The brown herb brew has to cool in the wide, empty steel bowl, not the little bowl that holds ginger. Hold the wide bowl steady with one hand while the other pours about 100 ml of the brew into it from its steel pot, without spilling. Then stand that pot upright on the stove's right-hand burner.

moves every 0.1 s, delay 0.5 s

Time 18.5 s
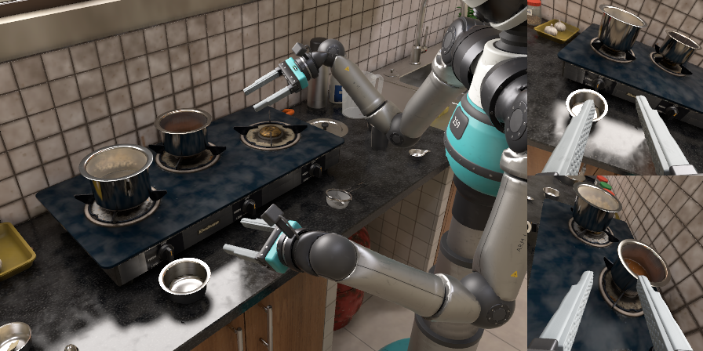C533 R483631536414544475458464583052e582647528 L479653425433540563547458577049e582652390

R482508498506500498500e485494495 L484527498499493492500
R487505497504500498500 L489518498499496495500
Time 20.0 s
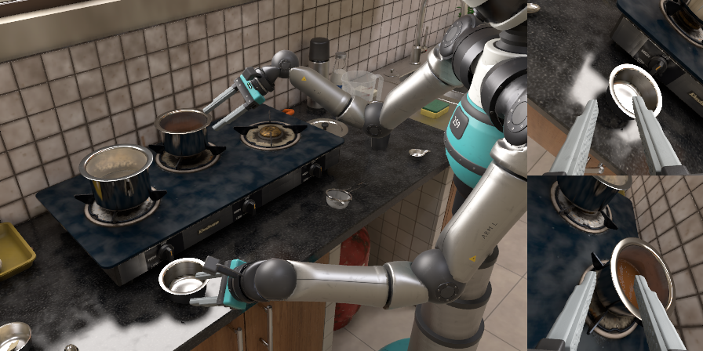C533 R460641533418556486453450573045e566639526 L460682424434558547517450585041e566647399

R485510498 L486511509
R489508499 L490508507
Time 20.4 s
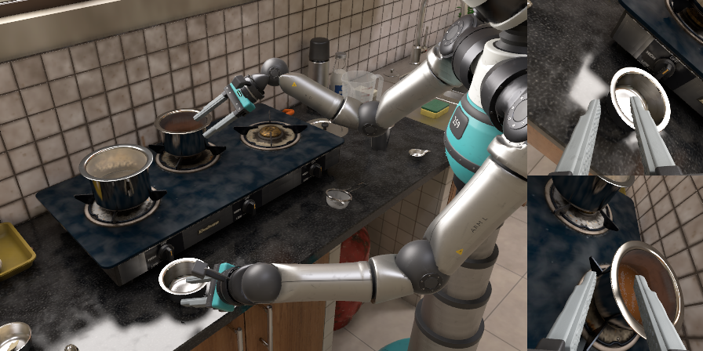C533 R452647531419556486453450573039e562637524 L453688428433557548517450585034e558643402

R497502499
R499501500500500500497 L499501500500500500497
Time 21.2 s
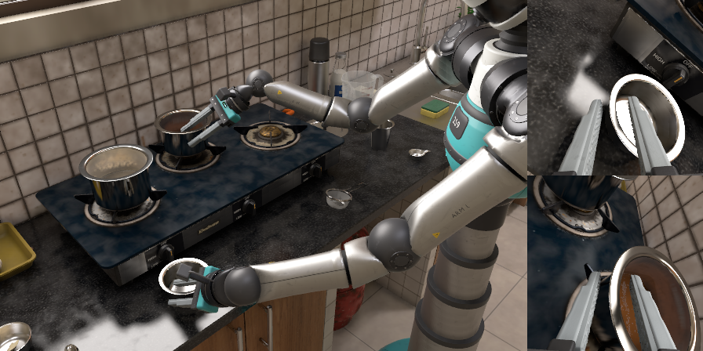C533 R445652530419556486453450573032e557634523 L447694432434558548517450585027e550636405

hold
R500498500e499501496
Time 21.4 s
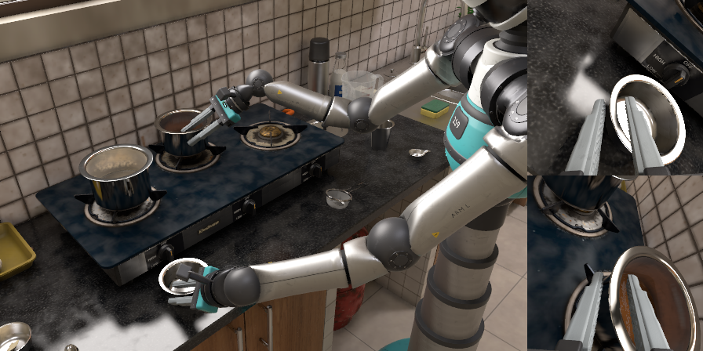C533 R445652530419556486453450573019e557634523 L447694432434558548517450585014e550637405

R500495500
R500490500
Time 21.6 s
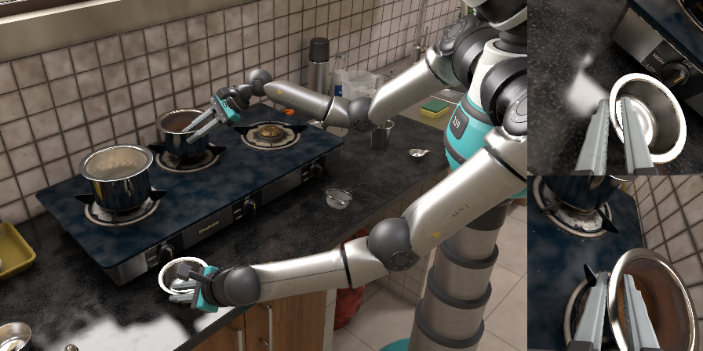C533 R445652530419556486453450573017e557634523 L447694432434558548517450585012e550637405

R500484501
R499481501
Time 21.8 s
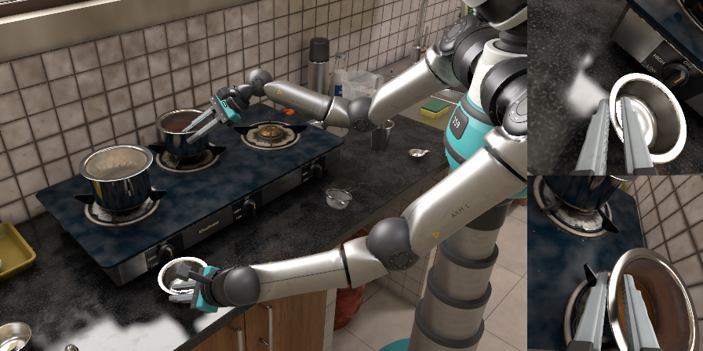C533 R445652530419556486453450572016e557634523 L447694432434558548517450585012e550637405

R500483500
R500487500
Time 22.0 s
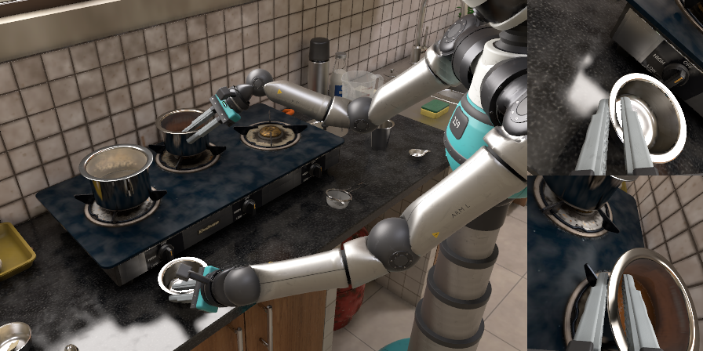C533 R445652530419557486453450573016e557634522 L447694432434558548517450585012e550637405

R500490500502500501500
hold
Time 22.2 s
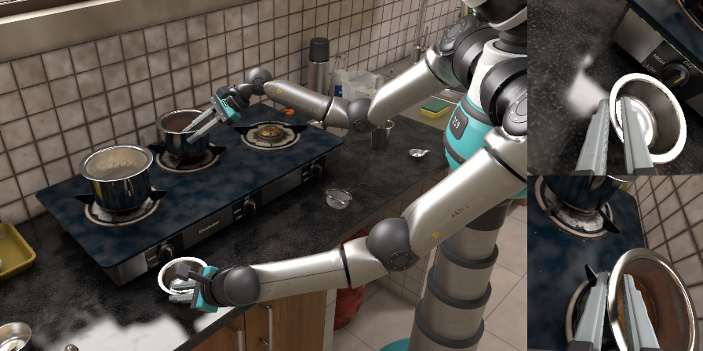C533 R445649530419557485453451573016e556634522 L447694432434558548517450585012e550637405

hold
hold
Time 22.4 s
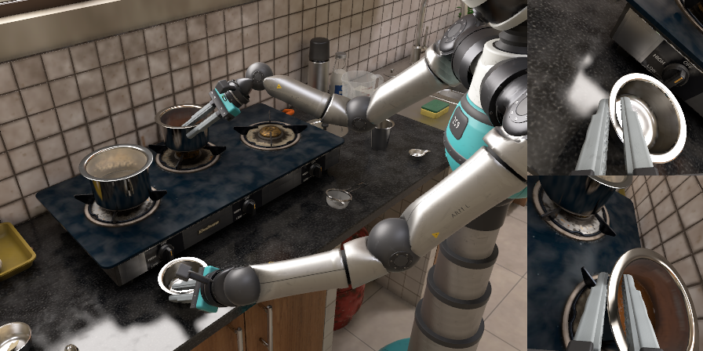C533 R445646530419557485453451573016e556633523 L447694432434558548517450585012e550637405

R503499497501498501500 L502499500
R507499492501497500500 L505499501499501500500
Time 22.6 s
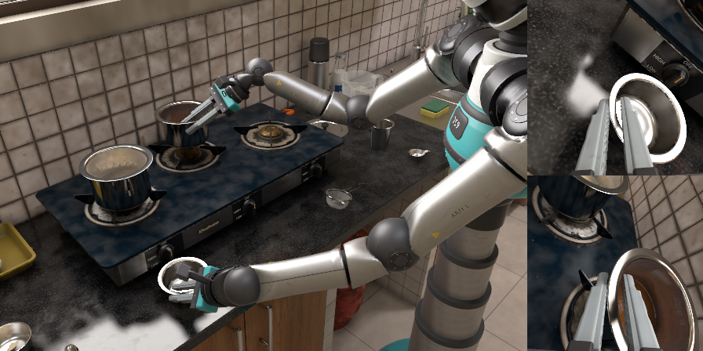C533 R445644530419557486453451573016e555632523 L447694432434558548517450585012e550637405

R513499486501495499500 L509498503498504501500
R517500480501492498500 L513497506499508501500
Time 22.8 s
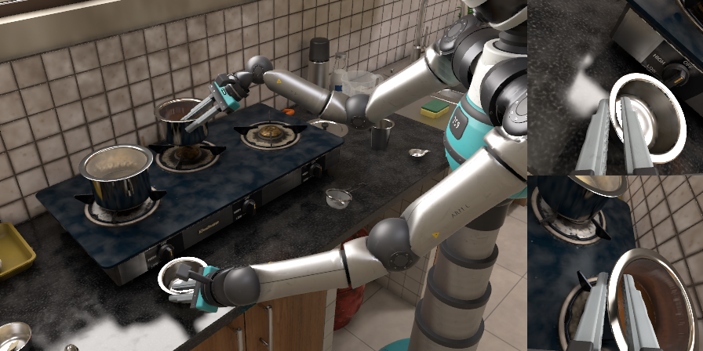C533 R445643530419557486453450573016e555632523 L447694432434558548517450585012e550637405

R523501474501489497500e510509498 L518497511499512500500
R527500468501488497500 L523498516499514500500
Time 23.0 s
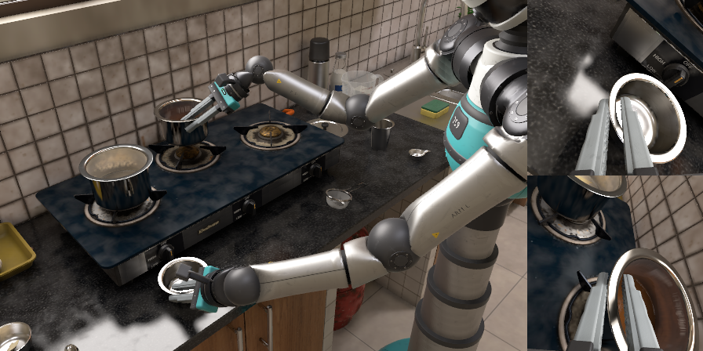C533 R445643530419557486453450573016e556633523 L447694432434558548517450585012e551637405

R532500462501486496500 L525498520500516501500e507506501
R536502458502483495500 L525499521500517500500
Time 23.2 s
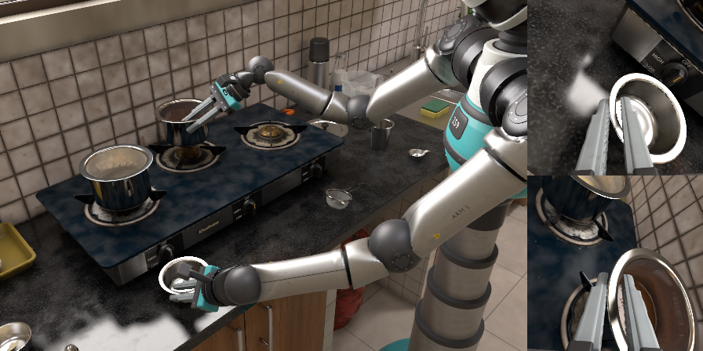C533 R447643528419557484450450571016e557634523 L448693433434558548518451585012e552639405

R538502457502482495500 L521500519500516500500
R538502456501483495500 L518502515500513500500
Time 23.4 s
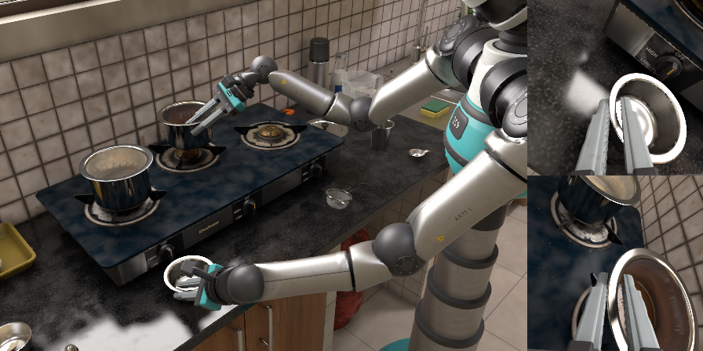C533 R451643523422559479445451567016e559636523 L451693434437558552524452584012e554640404

R538501457501483495500e509508495 L513502510501508500500
R538502458501483495500 L508502506501504500500
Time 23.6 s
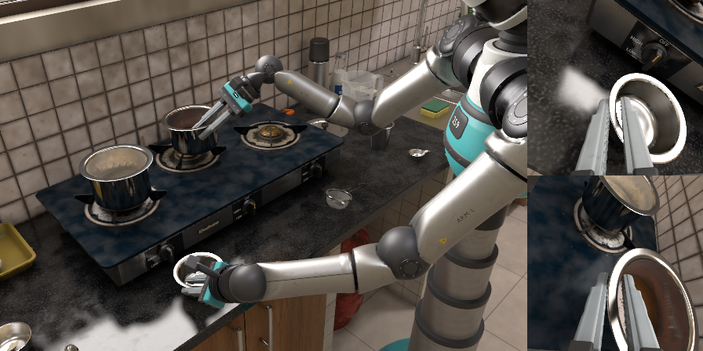C533 R457644516426561472437452562016e562638523 L456693438443559557534453582012e556641404

R537505458501483495500 L504502503500502500500
R537507459501483494500 L502501502
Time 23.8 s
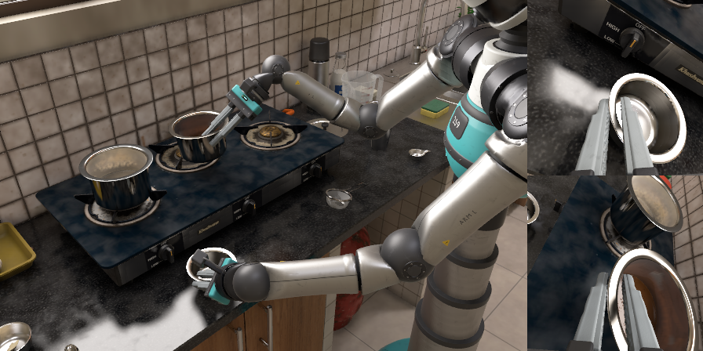C533 R465644507433564464428454553016e565640523 L461692443451559564544453577012e556641404

R535510461501484493500e504506491
R533512463501485493500e503505490 L501500500
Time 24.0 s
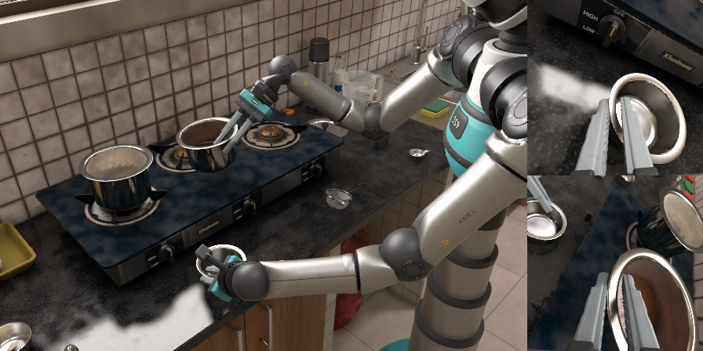C533 R474645498440567456421457543016e567642522 L465693446457559568550453573012e556641404

R530515465501486492500e502502499
R527516469501488491500e500499504
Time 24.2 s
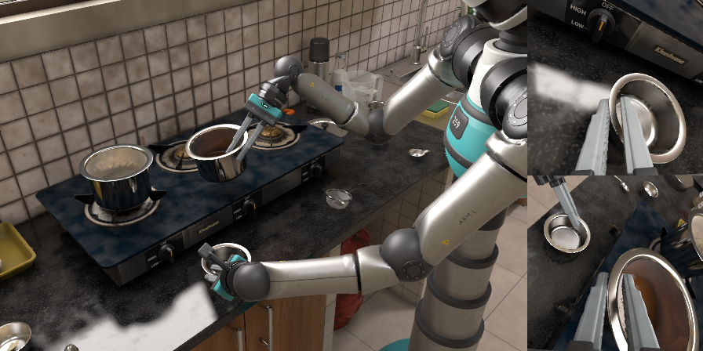C533 R484646487451570449413461530016e568643521 L466694447458559569552453571012e556641404

R522516475502490490500e496496504
R517515479503491490500e491494503
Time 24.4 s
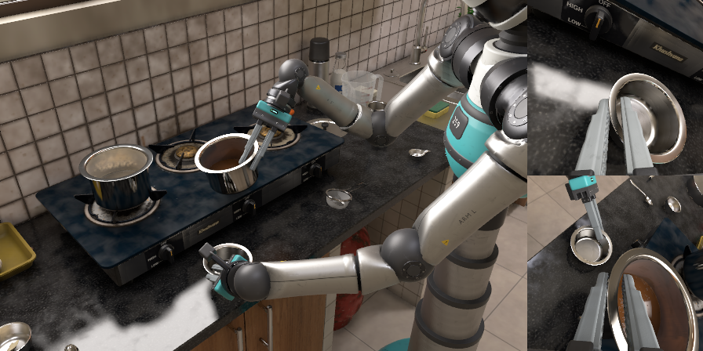C533 R490647481459572445409464521016e569644520 L466694447458559569552453571012e556642404

R512513484504494490500e487491504
R507510488504496490500e484489504
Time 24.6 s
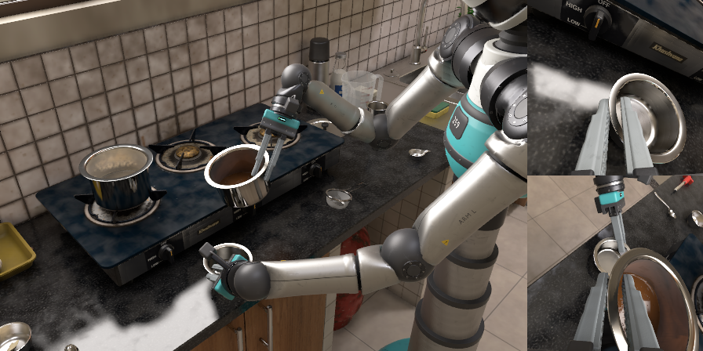C533 R498651471472576441405471508016e569644519 L466694447458559569552453571012e557642404

R502506493505498490500e481485503 L500500500
R499504496506499490500e480483501
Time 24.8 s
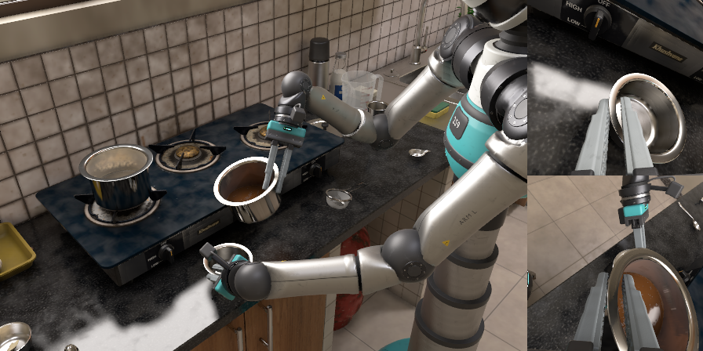C533 R502654466480577440403477502016e568644520 L466694447458559569552453571012e557642404

R496502498505500491500e481483501
R496502499505500492500e483485501
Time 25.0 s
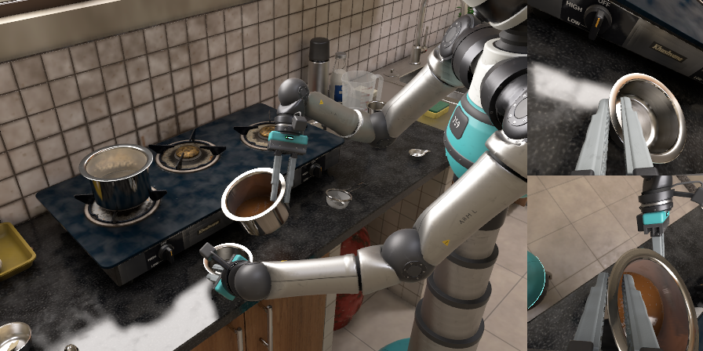C533 R506658462491580441401485495016e566642520 L466694447458559569552453571012e557642404

R497501500504501494500e486487501
R497500499503500496500
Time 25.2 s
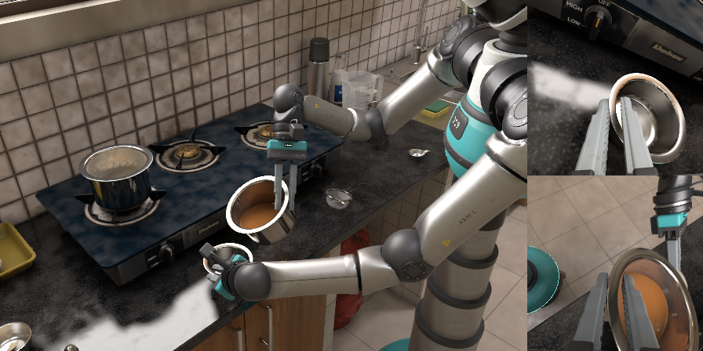C533 R507660460499582443401493492016e561639521 L466694447458559569552453571012e557642404

R498499499502500498500e493492500
R499499499501500499500e494493503
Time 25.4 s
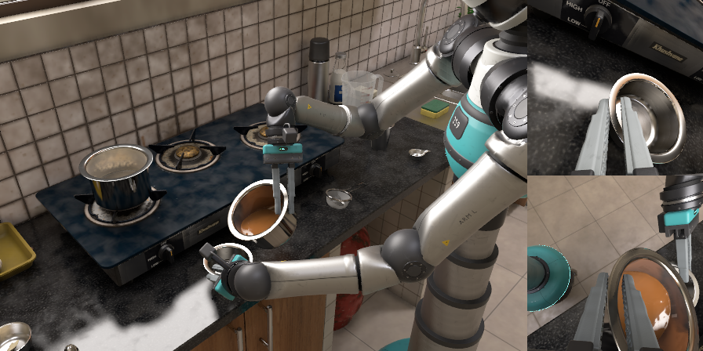C533 R506661459506585447400502492016e557635520 L466694447458559569552453571012e556642404

Re497495503
hold
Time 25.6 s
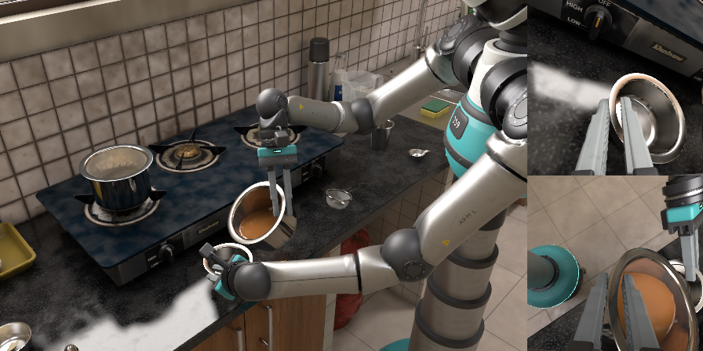C533 R506661458511586450401508492016e554632520 L466694447458559569552453571012e556642404

R500499500501500500500
hold
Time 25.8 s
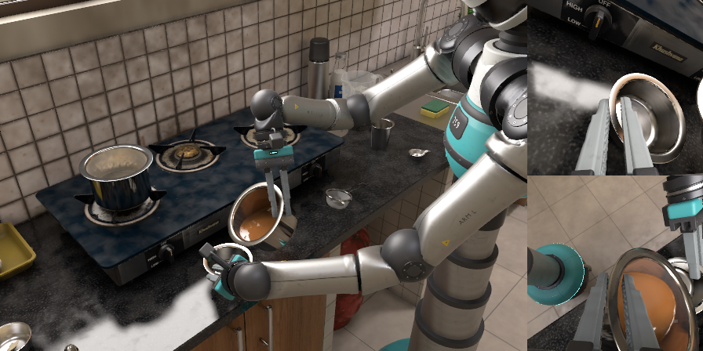C533 R505661458514586452401512492016e552630520 L466694447458559569552453571012e556642404

hold
hold
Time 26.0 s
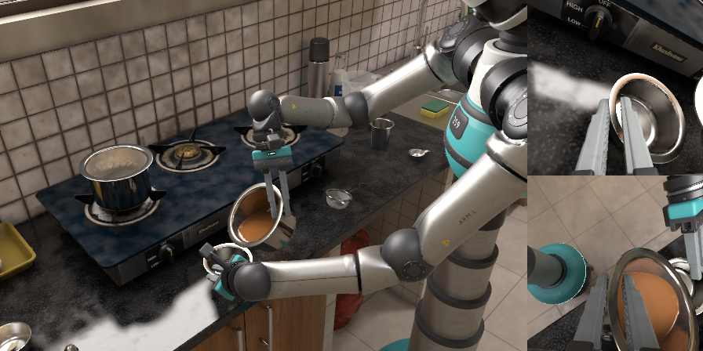C533 R505662458515587452401512492016e552629521 L466694447458559569552453571012e556642404

hold
hold
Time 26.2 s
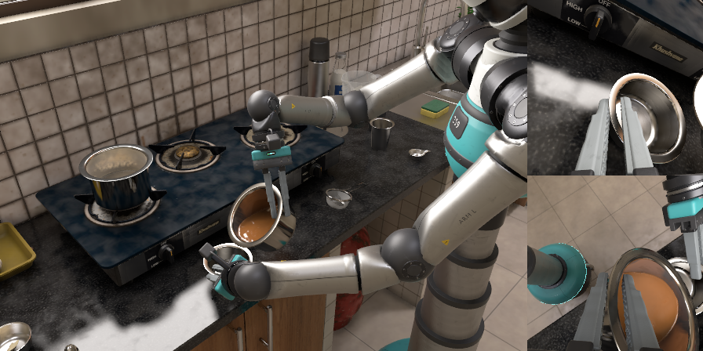C533 R505661458515587452401512492016e552629521 L466694447458559569552453571012e556641404

hold
hold
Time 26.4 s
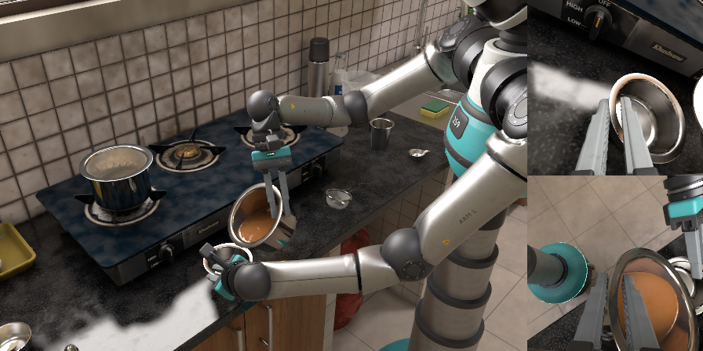C533 R505662458515587453401513493016e552629521 L466694447458559569552453571012e556641404

hold
hold
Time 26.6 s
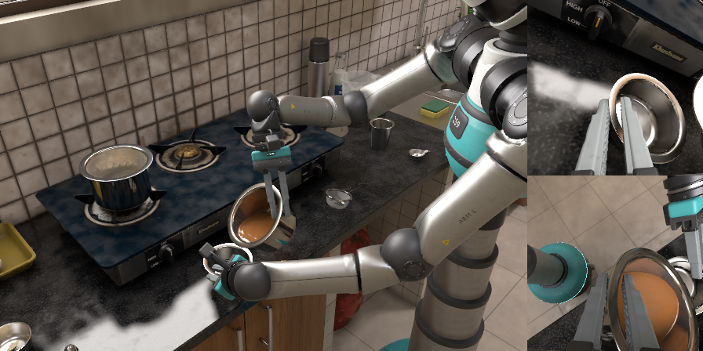C533 R505662458515587453401513492016e552629521 L466694447458559569552453571012e556641404

hold
hold
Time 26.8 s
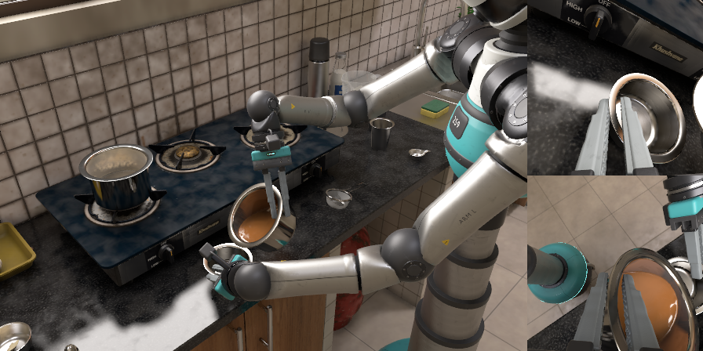C533 R505662458515587453401513492016e552629521 L466694447458559569552453571012e556641404

hold
R499499500500500500500
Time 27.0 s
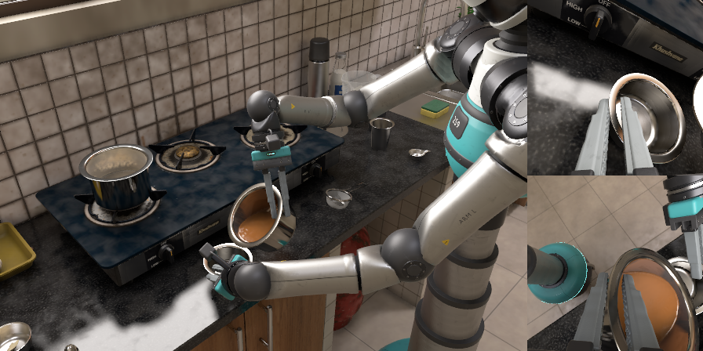C533 R505662458515587453401513492016e552629520 L466694447458559569552453571012e556641404

R498500499501500499500
R497501498502500497500
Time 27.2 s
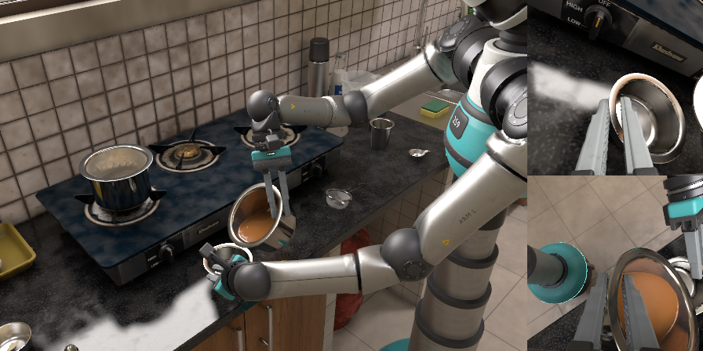C533 R505662458515587453401513492016e552629520 L466694447458559569552453571012e556641404

R496502498503500496500
R496501498503500495500
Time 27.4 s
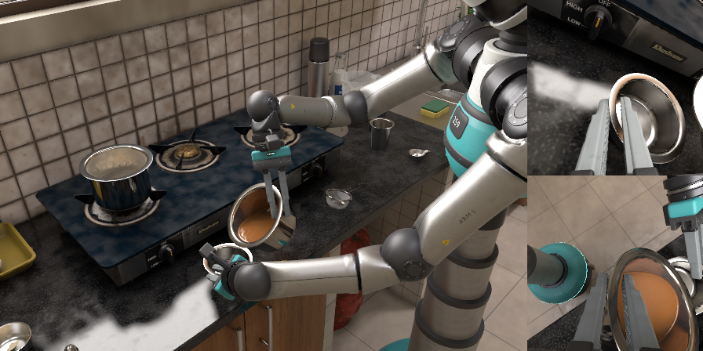C533 R505662458515587453401513492016e552629520 L466694447458559569552453571012e556641404

R495500497504500494500e487488490
R494499497505500494500e485485490
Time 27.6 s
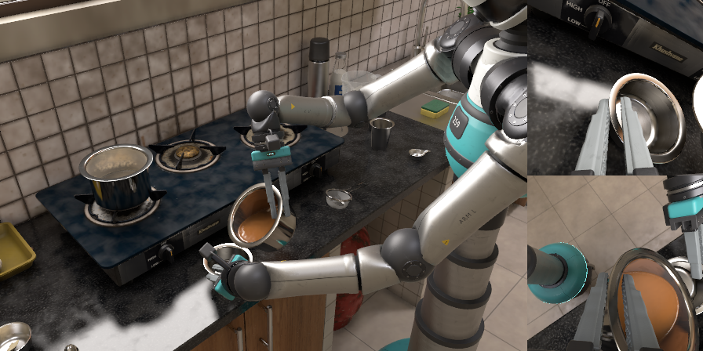C533 R505662458516587452401514492016e551629520 L466694447458559569552453571012e556641404

R494498497505501494500e486484489
R495497498504501494500e488486488
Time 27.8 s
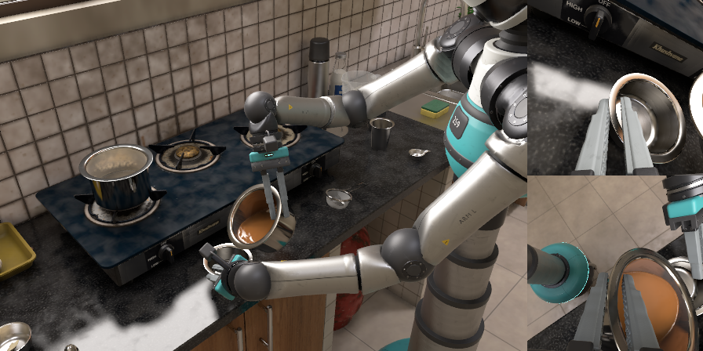C533 R504662457518587454402517493016e549628518 L466694447458559569552453571012e556641404

R495497498504500494500
R494498498504500494500
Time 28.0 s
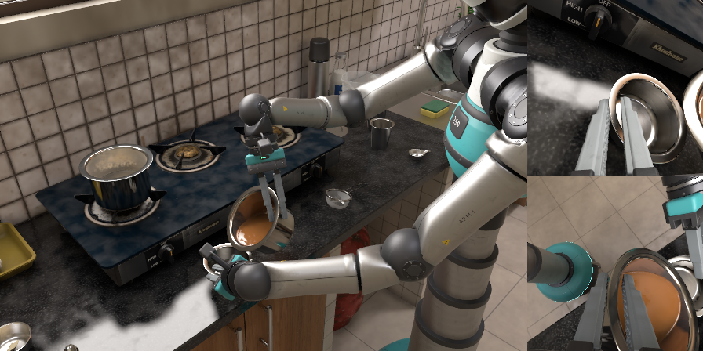C533 R503663457522587456403521493016e546625515 L466694447458559569552453571012e556642404

R494499498504500494500
R496499499504500495500
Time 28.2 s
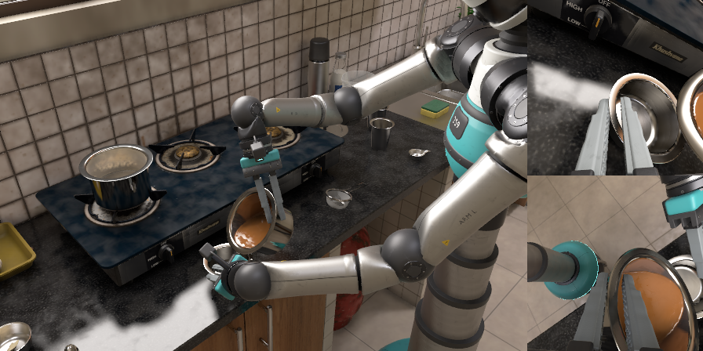C533 R502663456527587459404527494016e543622513 L466694447458559569552453571012e556642404

R497499499503500497500
R498499499502500498500
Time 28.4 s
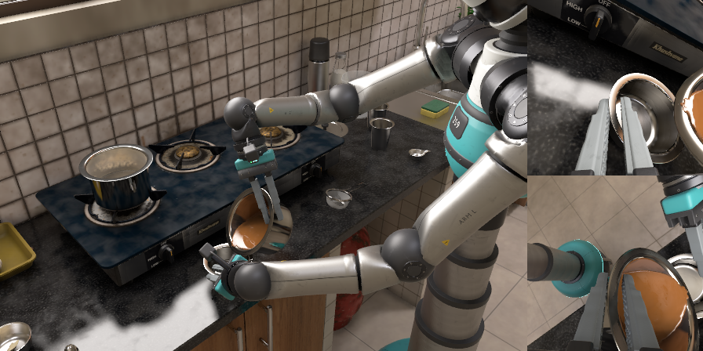C533 R501662455531587461405532495016e541619510 L466694447458559569552453571012e556642404

hold
R499499500
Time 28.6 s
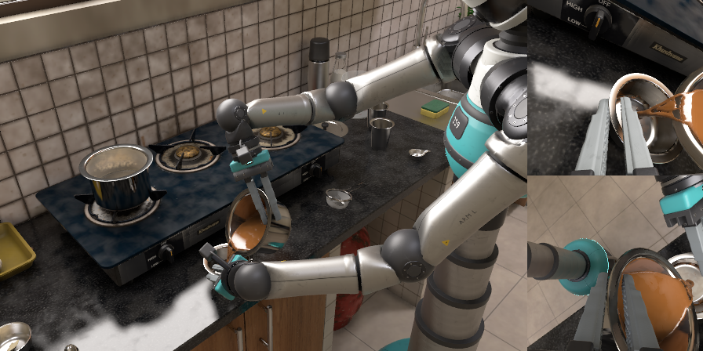C533 R500662455536586464407537496016e539616505 L466694447458559569552453571012e556642404

hold
hold
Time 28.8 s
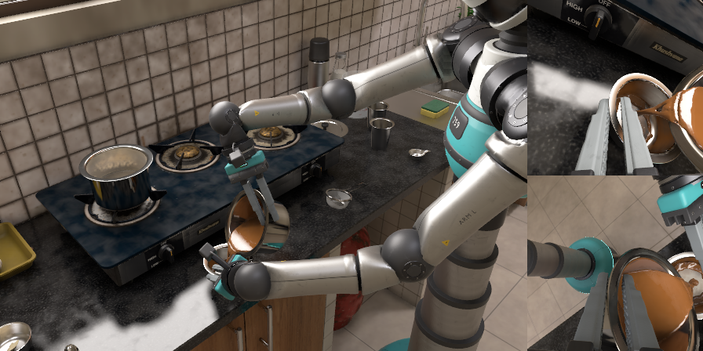C533 R499662454539586466408540497016e537614503 L466694447458559569552453571012e556642404

hold
hold
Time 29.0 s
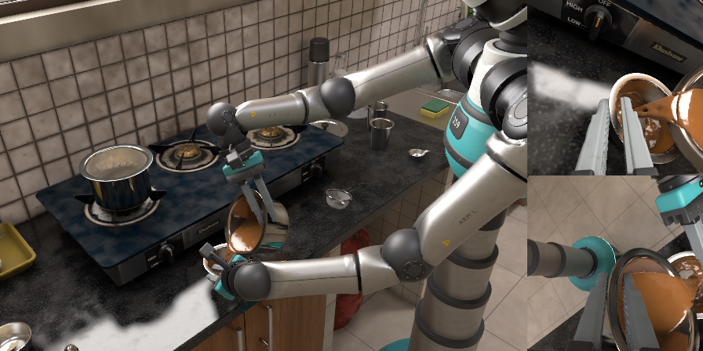C533 R499662454540585467409542497016e537613501 L466694447458559569552453571012e556642404

hold
hold
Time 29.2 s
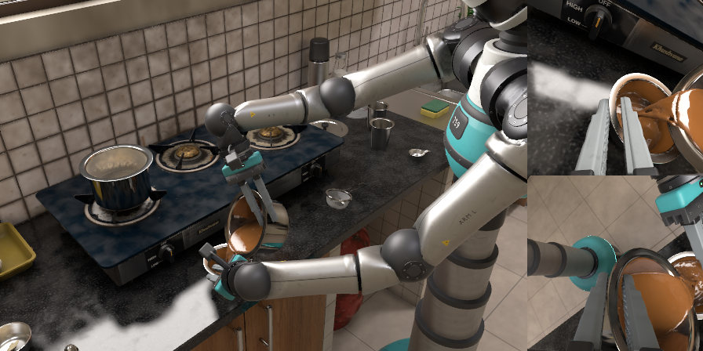C533 R499662454540585467409541497016e537613501 L466694447458559569552453571012e556642404

hold
R501499501499500502500
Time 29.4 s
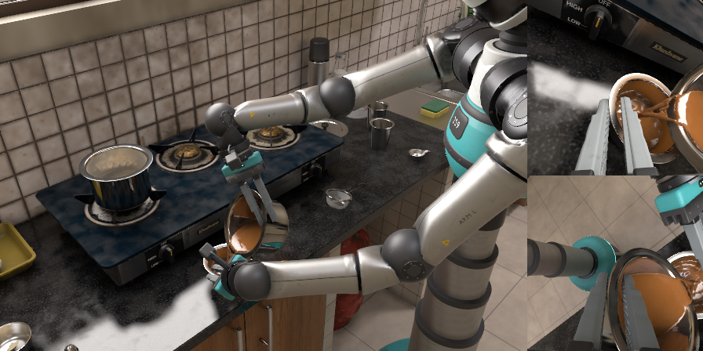C533 R499662454540585467409541497016e537613501 L466694447458559569552453571012e556642404

R503499502498500504500
R505498503497500507500
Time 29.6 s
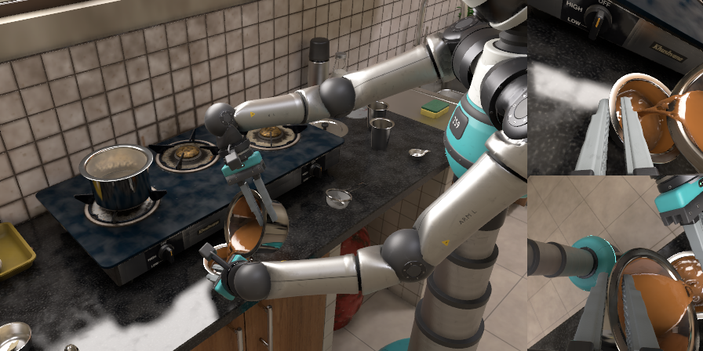C533 R499662454540585467409541497016e537613501 L466694447458559569552453571012e556642404

R507498503495500509500e512513530
R508498504494500510500e515513534
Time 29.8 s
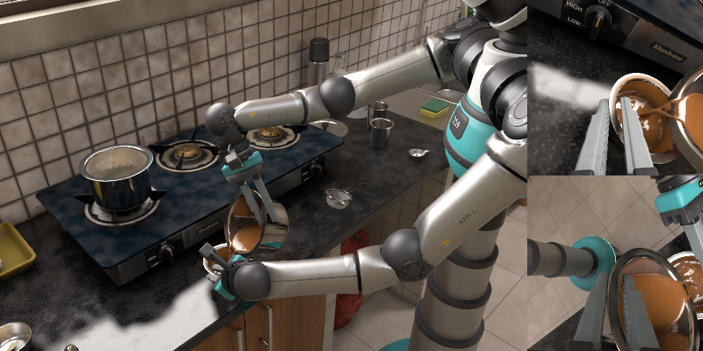C533 R499662454540585467409541497016e537613501 L466694447458559569552453571012e556642404

R509498505494500511500
R508497504494500510500
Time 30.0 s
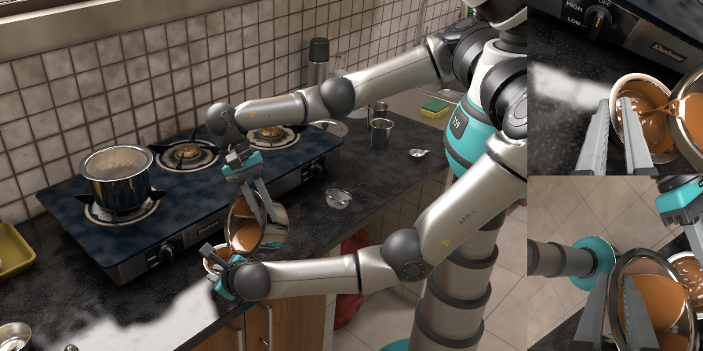C533 R499662454538586466408539497016e538615504 L466694447458559569552453571012e556642404

R506497503495499509500
R504498502496499506500
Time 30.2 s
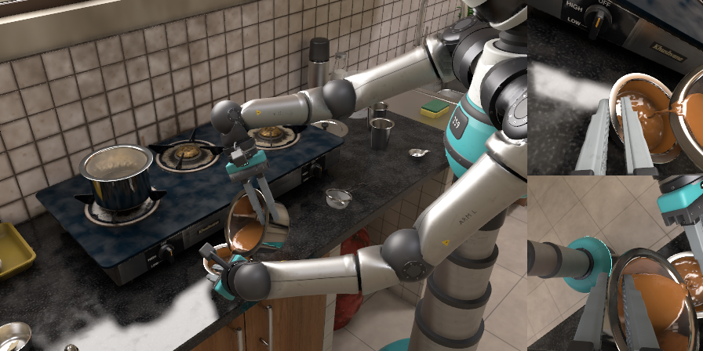C533 R500662455531587462405532495016e541618511 L466694447458559569552453571012e556642404

R502498501498500504500
hold
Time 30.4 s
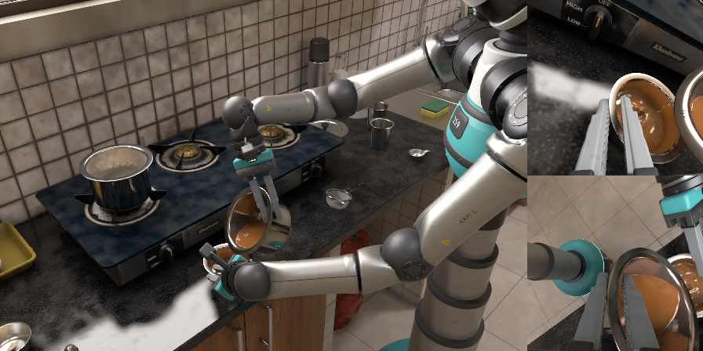C533 R502662456526587459404526494016e544621518 L466694447458559569552453571012e556642404

R500499500500500501500
hold
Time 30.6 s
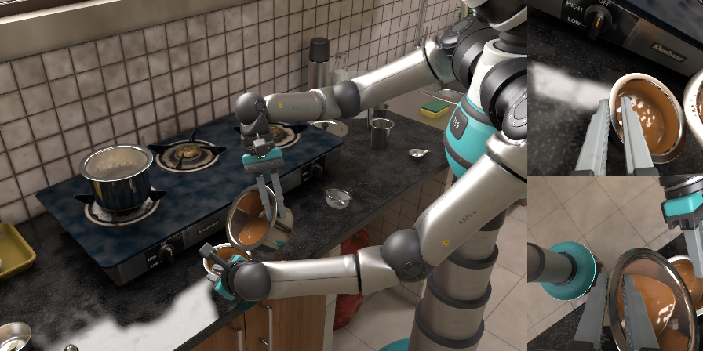C533 R503661457519587455402518493016e548624522 L466694447458559569552453571012e556642404

hold
hold
